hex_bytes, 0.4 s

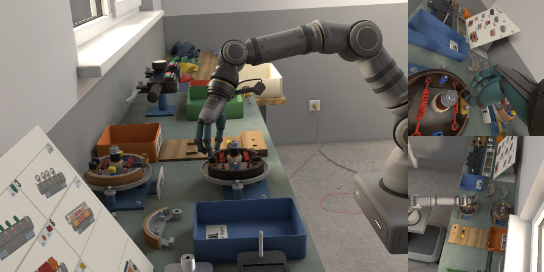R -2 364 937, -3 100 -5, -60 -5 -80, 22, tips 13 22 104, 20 56 105, 5 57 105. Base. Camera 463, -2 34 94, 100 5 0

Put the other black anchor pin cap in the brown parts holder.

7FE7F88CD80A7F480DBA2800800800800800800800800800800800800
